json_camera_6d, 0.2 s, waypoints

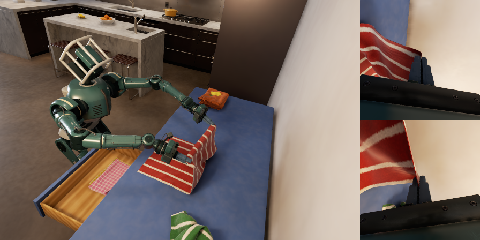R 40 191 988, 90 44 -3, 33 -71 -62, 2. L 189 24 1254, 68 64 -37, 33 -71 -62, 2. Base. Camera 1761, 10 -81 -57
{"right": {"position": [0.040, 0.191, 0.988], "rotation": [0.293, -0.547, 0.784, 0.334, -0.710, -0.620], "gripper": 0.002}, "left": {"position": [0.189, 0.024, 1.254], "rotation": [0.657, -0.303, 0.690, 0.327, -0.711, -0.623], "gripper": 0.002}, "base": [0.000, 0.000, 0.000]}

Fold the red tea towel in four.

{"right": {"position": [0.016, 0.190, 0.997], "rotation": [0.295, -0.553, 0.779, 0.390, -0.675, -0.627], "gripper": 0.000}, "left": {"position": [0.167, 0.019, 1.266], "rotation": [0.660, -0.270, 0.701, 0.389, -0.676, -0.626], "gripper": 0.001}, "base": [0.000, 0.000, 0.000]}
